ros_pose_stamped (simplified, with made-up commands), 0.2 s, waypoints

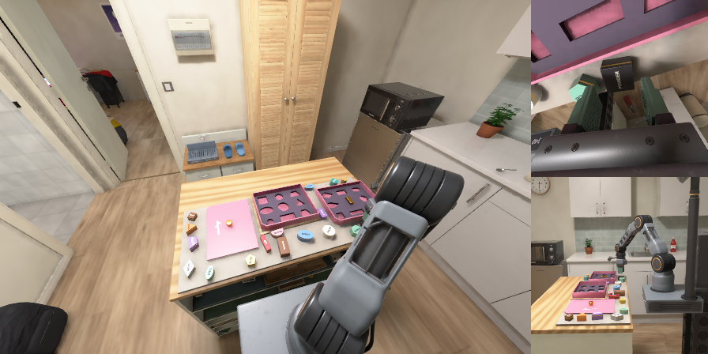R 330 -386 973, 0 0 -100, -17 -99 0, 53. Base. Camera 21 147 1581, 73 -18 -66, -24 -97 0
pose: {position: {x: 0.3298, y: -0.3856, z: 0.9726}, orientation: {x: 0.996, y: -0.084, z: -0.001, w: 0.002}}
gripper: {position: 0.0528}
base: {forward: 0.0000, left: 0.0000, turn_left: 0.000}

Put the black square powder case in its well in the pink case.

pose: {position: {x: 0.3286, y: -0.3846, z: 0.9406}, orientation: {x: 0.996, y: -0.086, z: -0.002, w: 0.001}}
base: {forward: 0.0001, left: 0.0000, turn_left: 0.000}
